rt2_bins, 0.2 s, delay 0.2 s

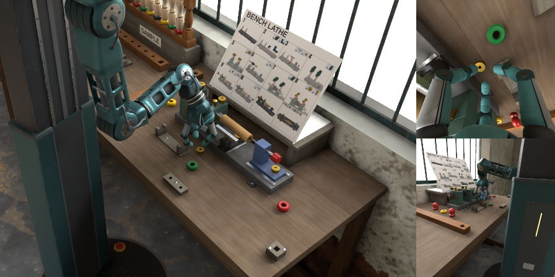R 181 316 61, -1 0 -100, -98 -19 1, 35, tips 0 -26 152, 23 13 153, -22 13 152. Base. Camera 812 -753 1093, -37 68 -64, 84 53 7

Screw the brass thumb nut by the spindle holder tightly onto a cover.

0 129 129 126 128 129 125 194 128 128 128 128 128 128 128 128 128 128 128 128
